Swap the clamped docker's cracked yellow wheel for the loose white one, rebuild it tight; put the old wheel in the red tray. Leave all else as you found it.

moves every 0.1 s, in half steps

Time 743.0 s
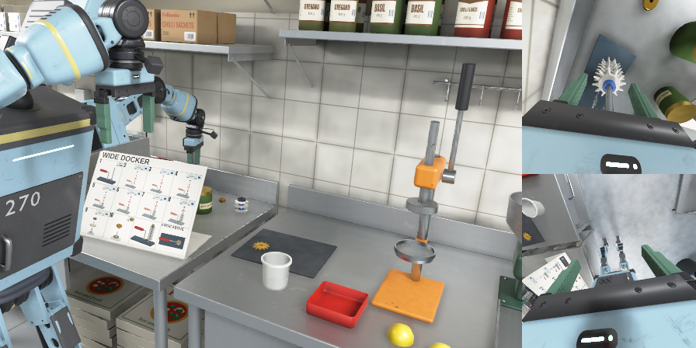C517 R437551470500600500456500410110e382532428 L435639720500600500479500402075e403553658

L500498500
L500488500
L500474500
L500448500
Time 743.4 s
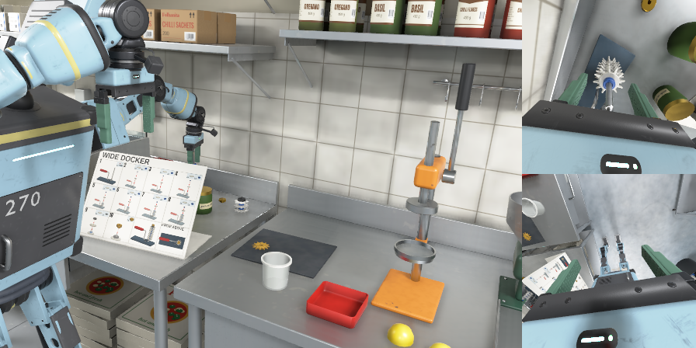C517 R437551470500600500456500410110e382532428 L435635720500600500479500402075e403552658

L500426500e485464490
L500408500
L504406496500500500500
L521426482
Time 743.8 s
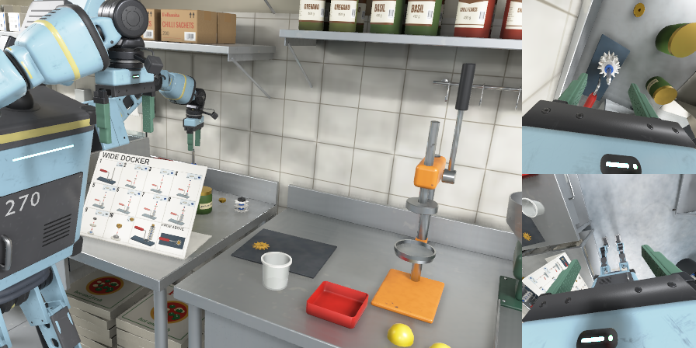C517 R436551470500600500456500410110e382532428 L436616720500600500479500402075e401543655

L543456464500500500500
L561486448
L573506443
L576524440
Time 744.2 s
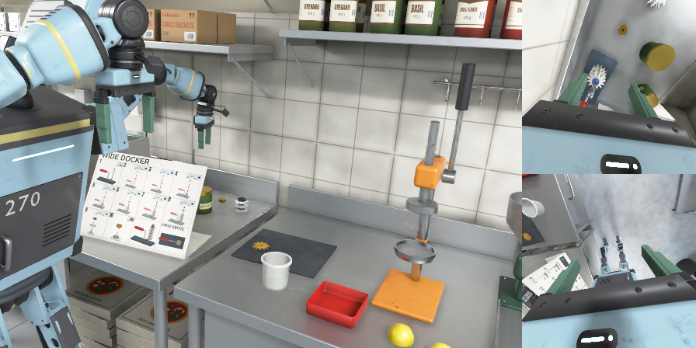C517 R437551469500600500456500410110e382532428 L450614708500600500479500402075e405536650

L574538441
L571546441
L570548443
L571548444
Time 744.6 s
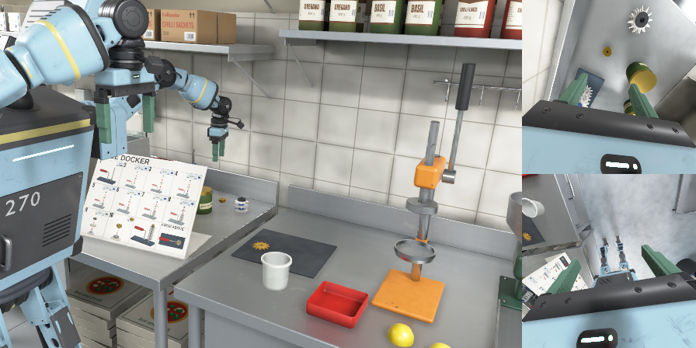C517 R437551470500600500456500410110e382532428 L465624696499600500479500402075e414538647

L571548444
L570548443e538528493
L570548443
L568550447
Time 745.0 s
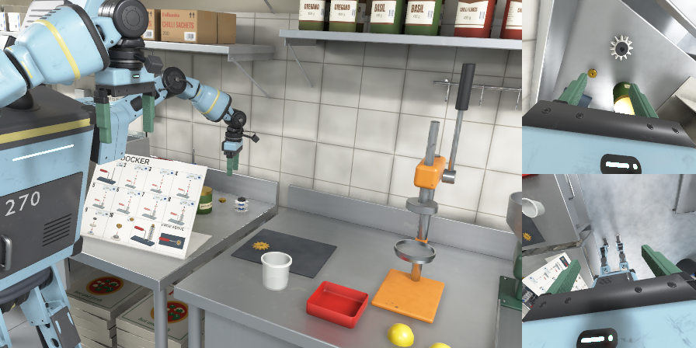C517 R437551470500600500456500410110e382532428 L480634683499600500479500402075e423544645

L563554453
L543564466
L521572482500498497500
L507562493
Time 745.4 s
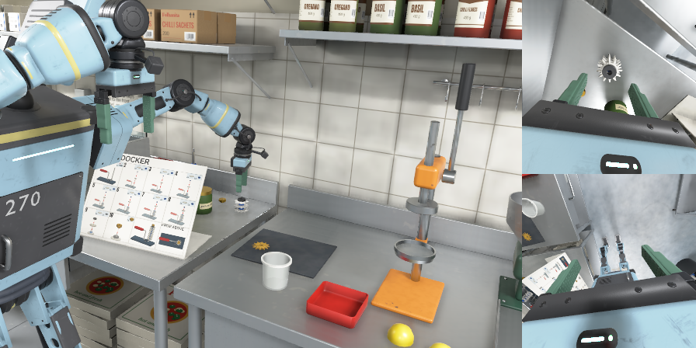C517 R437551470500600500456500410110e382532428 L488649677499600500480500402075e431554643

L503544500
L501530501
L499522501
L500510500
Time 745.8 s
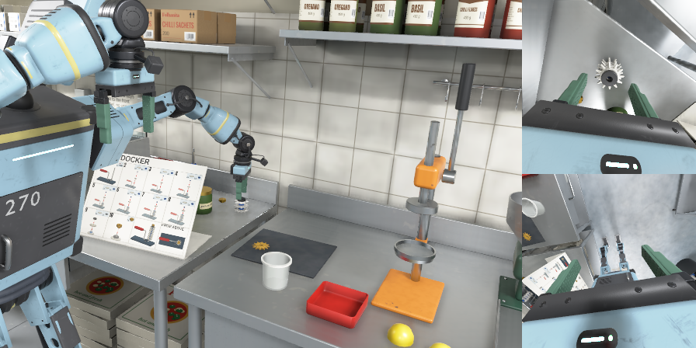C517 R437551470500600500456500410110e382532428 L488655677500600500480500402075e432559644

L500502500
hold
hold
L500500500
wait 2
L501512499500502500500
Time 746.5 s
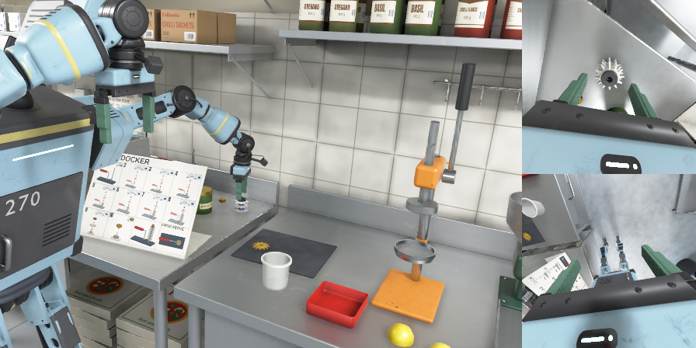C517 R437551470500600500456500410110e382532428 L489655677500600500479500402075e431559644

L503526497
L501542499
L500550500
L499548501
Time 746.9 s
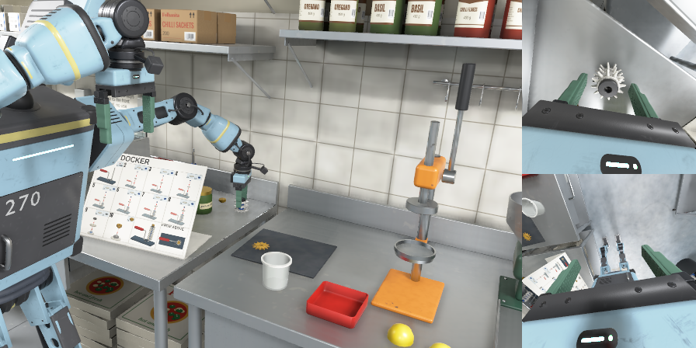C517 R437551470500600500456500410110e382532428 L489664676500600500479500402075e433565645

L500542503
L500532503
L499522501
L500510500500500500500
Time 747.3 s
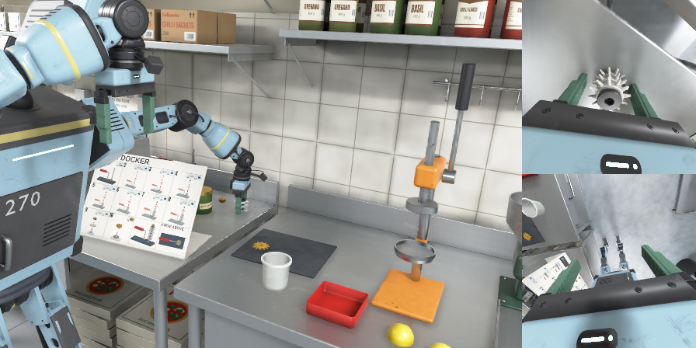C517 R437551470500600500456500410110e382532428 L489670677500600500478500402075e433571645

hold
L500500500
hold
L500500500500500500460
L500500500500500500460
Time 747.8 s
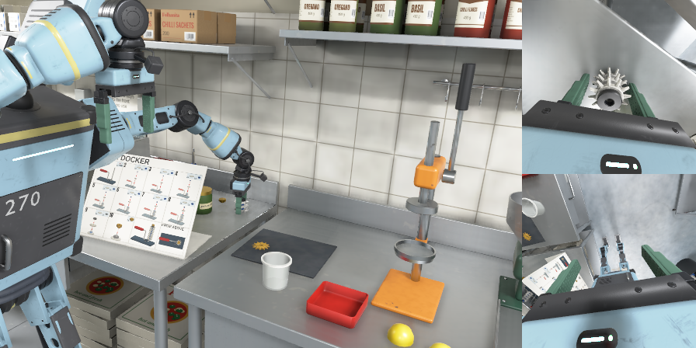C517 R437551470500600500456500410110e382532428 L489670677500600500478500402060e434572645

L500500500500500500460
L500500500500500500460
L500500500500500500490
L500500500500500500490
L500500500500500500490
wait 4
L501492499
L501480499
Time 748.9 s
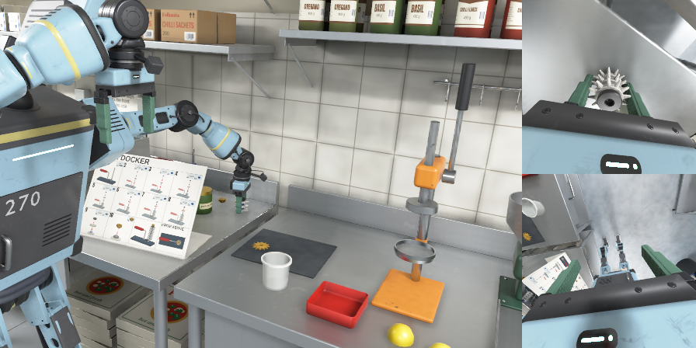C517 R437551470500600500456500410110e382532428 L489670677500600500479500402056e434571645

L501462499
L501444499
L499430499
L496422501
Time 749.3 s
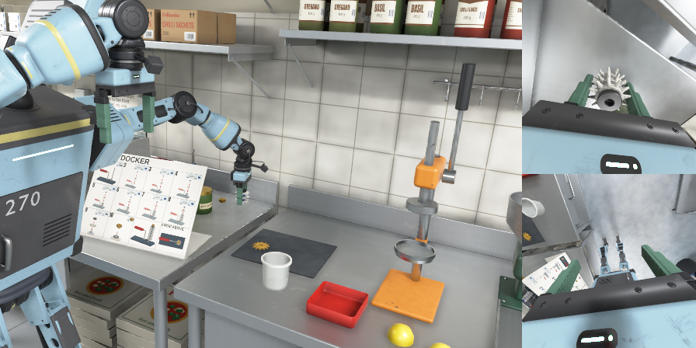C517 R437551470500600500456500410110e382532428 L489659677500600500479500402056e432562645

L489424508
L481430515
L469438522
L462444529
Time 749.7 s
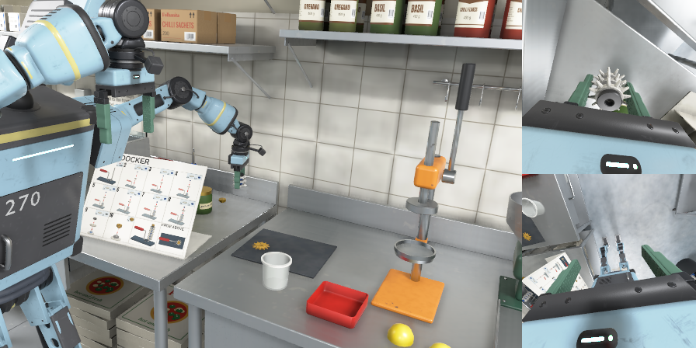C517 R437551470500600500456500410110e382532428 L485643680500600500479500402056e428550644

L454450536
L449454542
L444456543
L446456542
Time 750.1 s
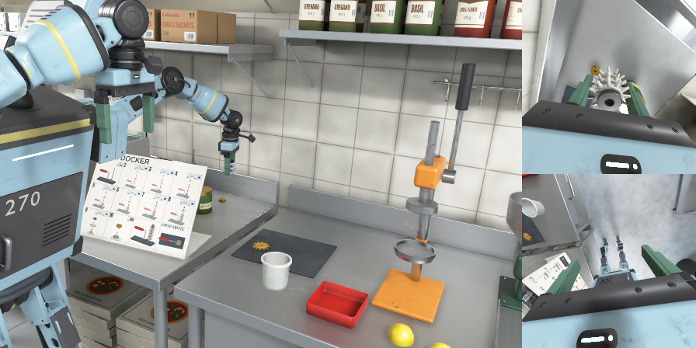C517 R437551470500600500456500410110e382532428 L474633689500600500479500402056e420543646

L444456543
L446454545
L447456543
L446454545e465488510
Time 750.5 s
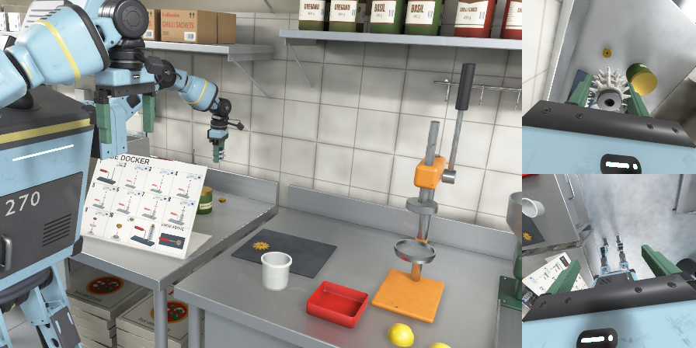C517 R437551470500600500456500410110e382532428 L462623698500600500479500402056e413538647

L444456543e465490510
L444458543e469490508
L443466545e472496511
L442474546e476504515
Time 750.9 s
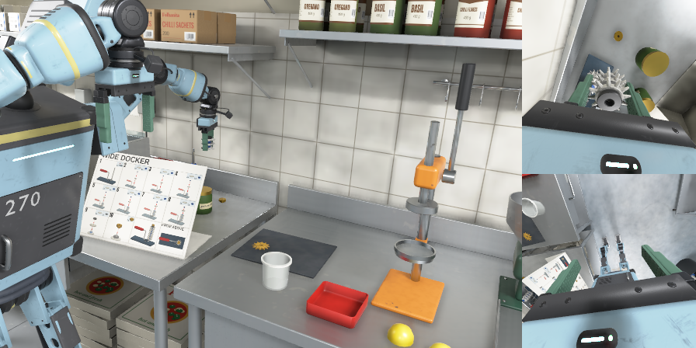C517 R436551470500600500456500410110e382532428 L450614708501600500479500402056e406536649

L439486549e476512515
L442494549e476518518
L450506541e481522518
L463512528e489516514
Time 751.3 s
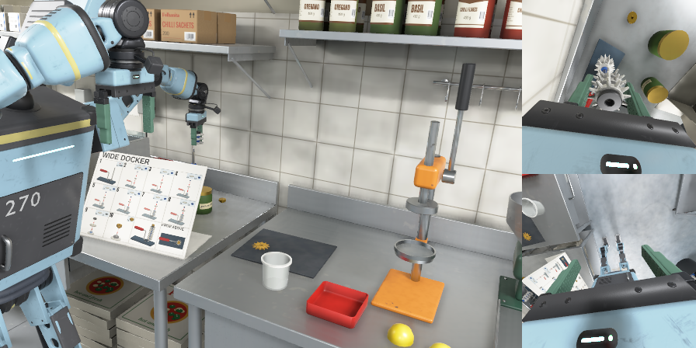C517 R437551470500600500456500410110e382532428 L438613718501600500479500402056e400539653

L480516514e497512511
L494516506e500508506
Le503506503
hold
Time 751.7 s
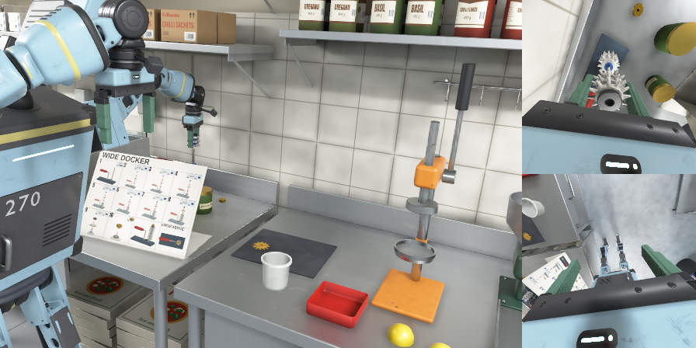C517 R437552470500600500456500410110e382532428 L435616720500600500479500402056e400541654

hold
hold
hold
L500510500
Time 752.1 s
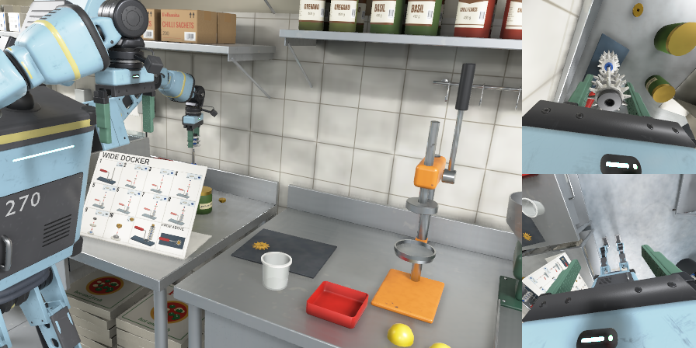C517 R437551470500600500456500410110e382532428 L435616720500600500479500402056e400541654

L501518501
L501520501
L500518500
L499518499
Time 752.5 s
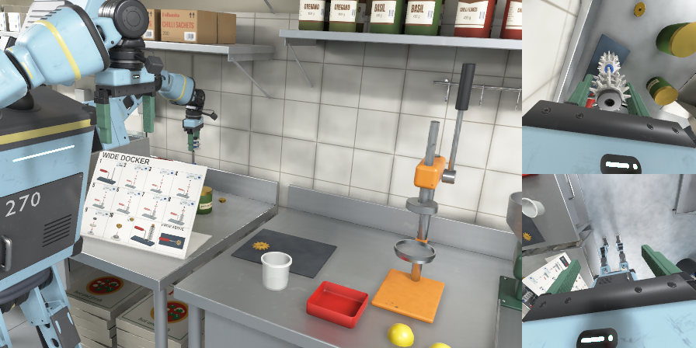C517 R437551470500600500456500410110e382532428 L435620720500600500479500402056e400543655

L500520500
L500520500
L500520500
L501526499499500501500
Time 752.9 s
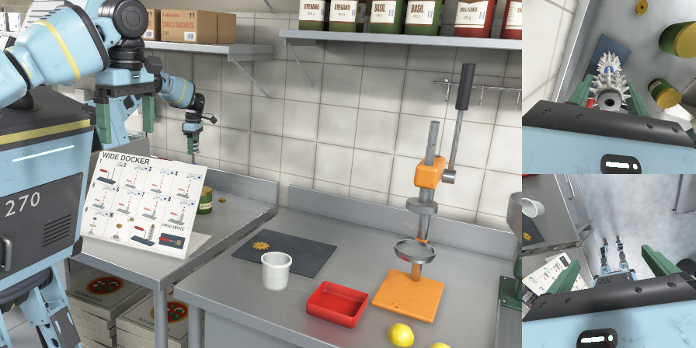C517 R436551470500600500456500410110e382532428 L435624720500600501479501402056e401545656

L501526499
L501526499
L501526499
L501528499
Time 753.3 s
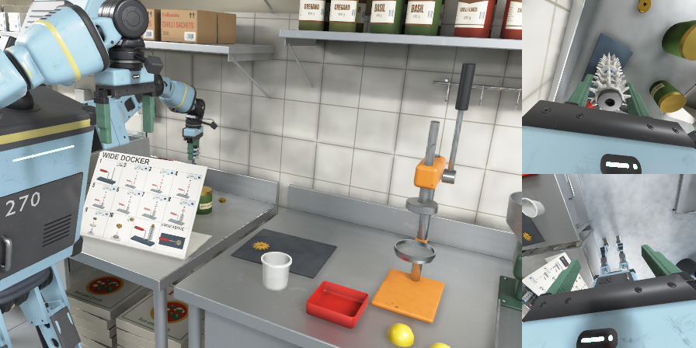C517 R437551470500600500456500410110e382532428 L435630720500600500479500402056e402548657

L501526499
L501524499
L501520499
L501512499
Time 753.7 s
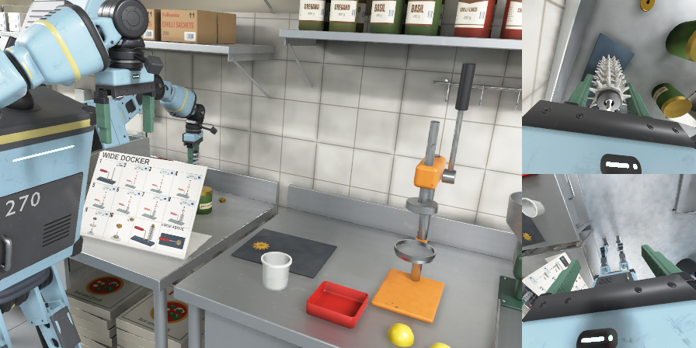C517 R437551470500600500456500410110e382532428 L435635720500600500479500402056e402550657

hold
hold
L501500499500500500518
hold
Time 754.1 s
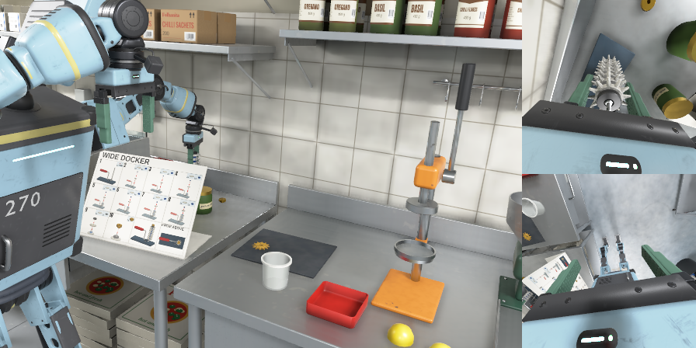C517 R437551470500600500456500410110e382532428 L435635720500600500479500402059e402551657

hold
hold
hold
L499488501
